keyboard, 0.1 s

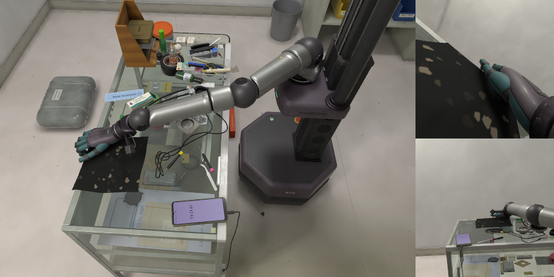R -401 918 583, -39 92 -11, -91 -40 -14, 0, tips 64 96 79, 23 80 105, 5 84 111, -13 78 106, -32 69 91. Camera 1631, 0 81 58, 100 0 0

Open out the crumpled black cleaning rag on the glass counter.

> d3 r6 w1 i1 l1
